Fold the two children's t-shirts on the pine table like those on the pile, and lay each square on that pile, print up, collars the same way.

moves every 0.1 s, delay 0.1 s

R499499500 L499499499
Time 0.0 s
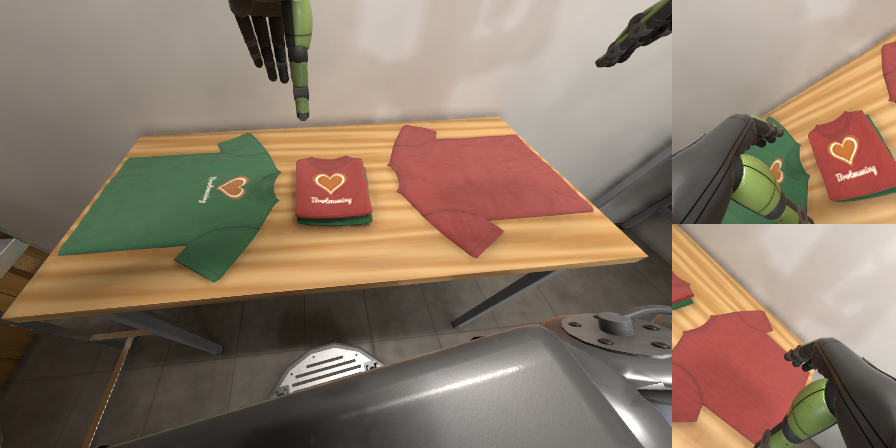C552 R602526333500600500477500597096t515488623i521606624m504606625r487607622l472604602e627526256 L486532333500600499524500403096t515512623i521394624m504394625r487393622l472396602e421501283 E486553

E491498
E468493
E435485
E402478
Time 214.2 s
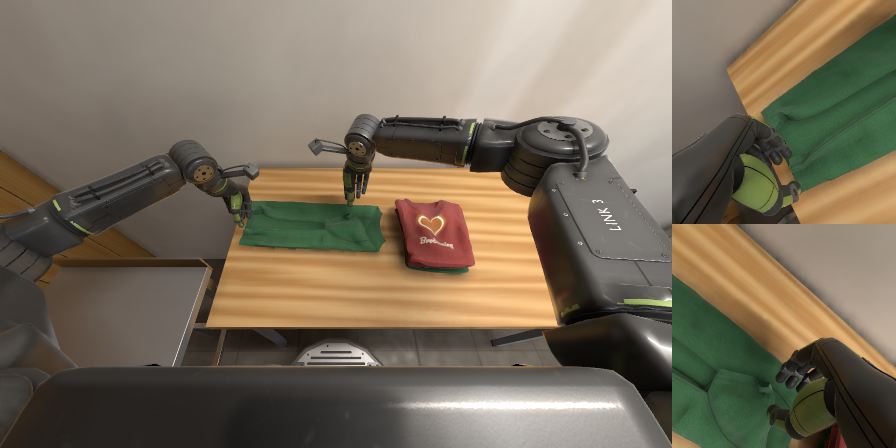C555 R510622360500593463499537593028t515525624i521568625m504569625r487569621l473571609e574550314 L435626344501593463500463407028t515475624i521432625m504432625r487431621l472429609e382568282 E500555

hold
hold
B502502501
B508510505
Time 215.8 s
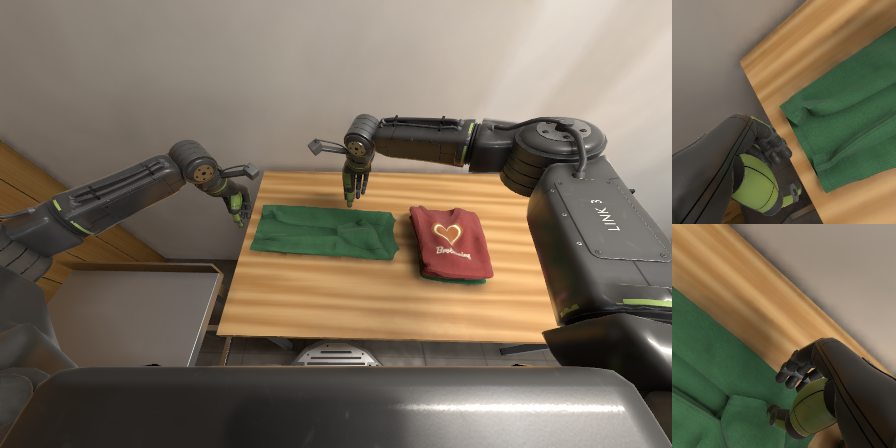C555 R510622360500593462499538593028t515525624i521568625m504569625r487569621l473571609e574550314 L435627343501593462500462407028t515475624i521432625m504432625r487431621l472429609e383568281 E500555

R500498496501498500500 L502497499501502500500
R496498495501497501500 L502498502501503500500
R493498493502495501500 L501498503501505499500
R492498491502494501500 L502497504502507499500
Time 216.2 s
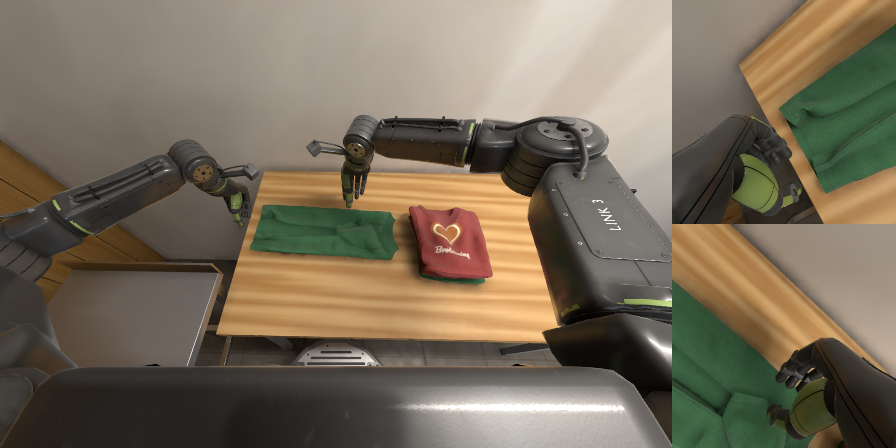C555 R509621359501593464495536593028t515525624i521568625m504569625r487569621l473571609e574550314 L435626344500593463496463407028t515475624i521432625m504432625r487431621l472429609e382568282 E500555

R491497489503492501500 L502496504503509499500
R489497488504491501500 L504495505504510499500
R486497486504489502500 L504495506504511499500
R484497485504487502500 L504496507504513499500
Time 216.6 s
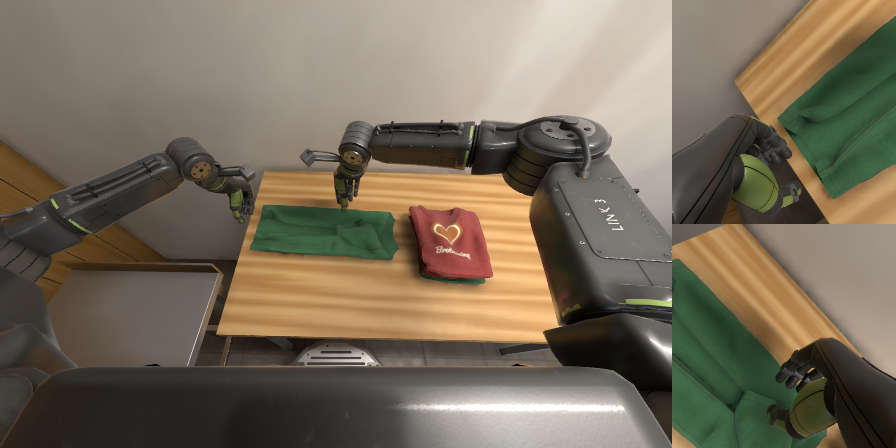C555 R504621355504595468484532593028t515525624i521568625m504569625r487569621l473571609e574549314 L435625347497594467484467407028t515475624i521432625m504432625r487431621l472429609e382568282 E500555

R483497485505487502500 L504496507504514499500
R482498484505486502500 L504496507505515498500
R482498485505486502500 L504497507505515498500
R481498486505486502500e492498502 L504498507504515499500
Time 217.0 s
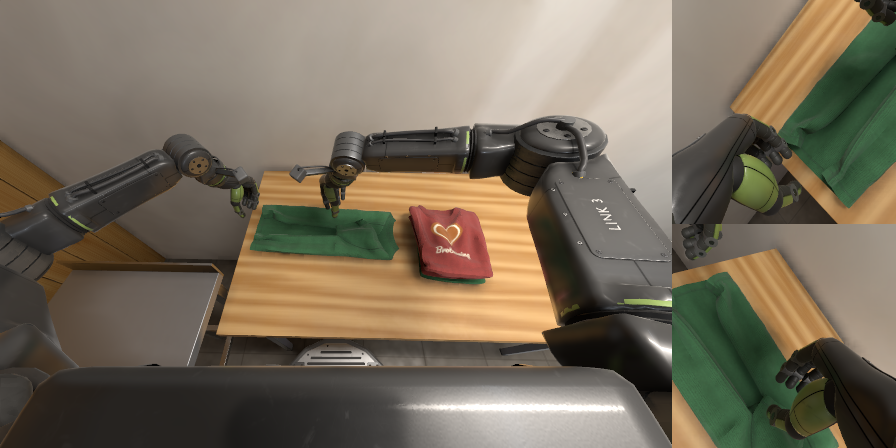C555 R497620349507597476464525590028t515525624i521568625m504569625r487569621l473571609e574549314 L437624351493596475463474411028t515475624i521432625m504432625r487431621l472429609e383568282 E500555

R481498486505487502500 L504498507504515499500
R481498487505486502500 L504497506505515498500
R481499488505486502500 L504498505505514498500
R481499489505486502500 L504498506504514498500
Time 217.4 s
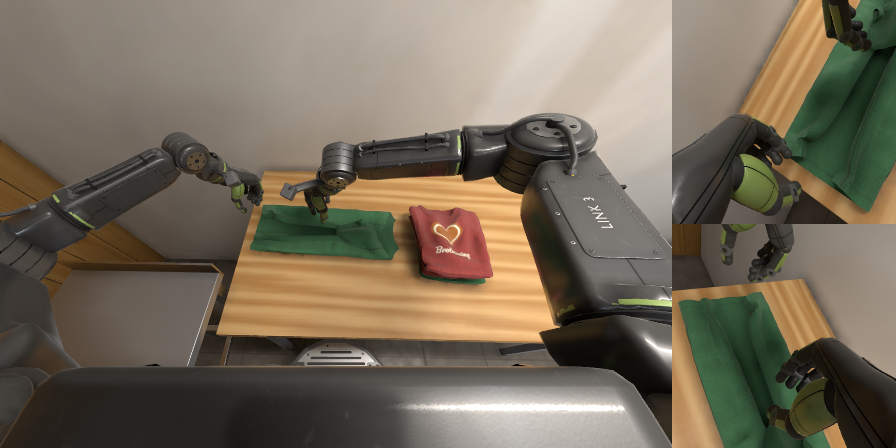C555 R487620344509599486444516581028t515525624i521568625m504569625r487569621l473571609e570549315 L438624355490598484442481421028t515475624i521432625m504432625r487431621l472429609e383568283 E500555

R481499490503487503500 L504499506504515498500
R481500491502487503500 L504499506504516498500
R480501491502486503500 L504499506503516498500
R479502491502486503500 L505499506502515498500
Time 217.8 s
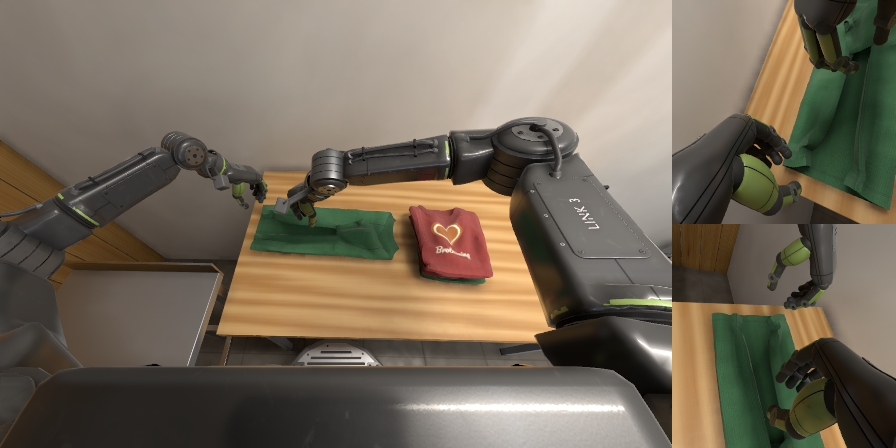C555 R479620341508599491430512570028t515525624i521568625m504569625r487569621l473571609e567551315 L439624358491599491426487434028t515475624i521432625m504432625r487431621l472429609e384569284 E500555

R479503492502487503500e484503502 L505500505502516497500
R478504492502487503500e484504501 L504501505502516497500e508502509
R478504493501486503500 L503501506502516497500
R478504494502486503500 L504501507502516497500
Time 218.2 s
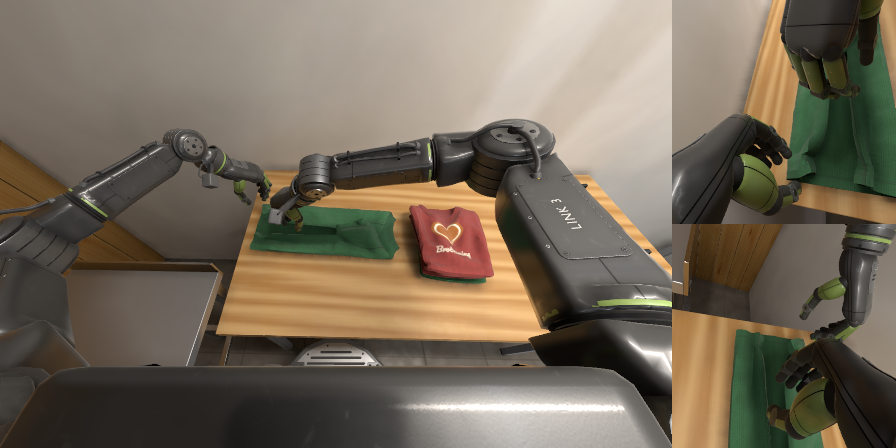C555 R468622338505600496415507552028t515525624i521568625m504569625r487569621l473571609e560553316 L441624361494600496411493455028t515475624i521432625m504432625r487431621l472429609e388571288 E500555

R479508494502487503500 L505505505501516498500
R479508494502487503500 L505503504501516498500
R478508494502486503500 L504503503501516497500
R478508495502486503500 L504505503501516497500
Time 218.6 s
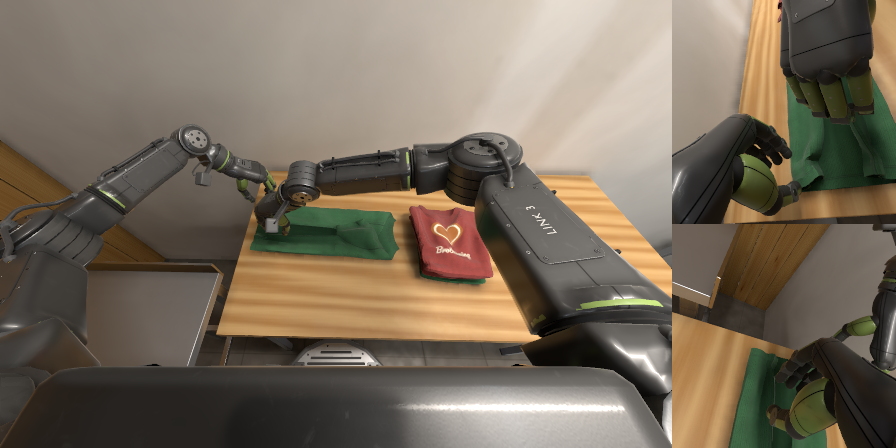C555 R458626336502600499406502534028t515525624i521568625m504569625r487569621l473571609e552558316 L443627364497600498403497477028t515475624i521432625m504432625r487431621l472429609e394573292 E500555

R479508496501488503500 L504506502502515498500
R481509497501489502500e482524494 L504506501502513498500
R483511498501490502500e483529492 L503508501500511498500
R485512498501492502500e483528491 L503510500500508499500
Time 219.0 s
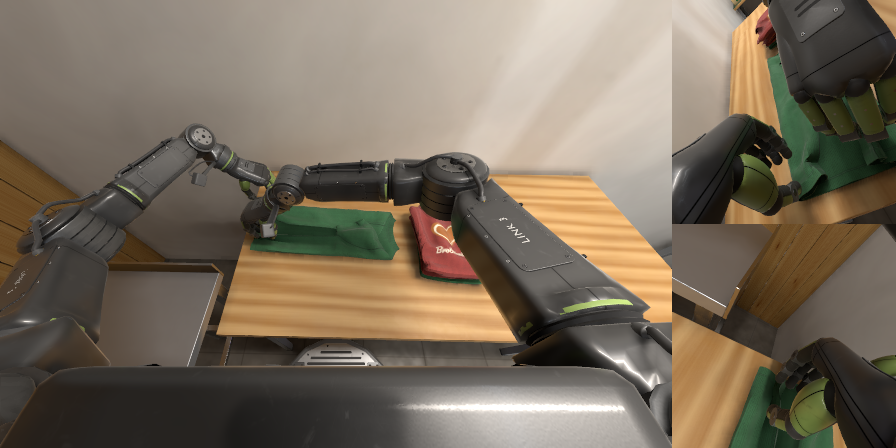C555 R450630335500600500402500519028t515525624i521568625m504569625r487569621l473571609e547564314 L444630365501600500400501495028t515475624i521432625m504432625r487431621l472429609e398575295 E500555

R488512499501493501500e484525490 L503510500500506500500
R490510498500494501500e485522490 L502509499500505500500
R493508498500496501500e488515493 L502507499500504500500
R495505499501498500500 L502505498500503500500
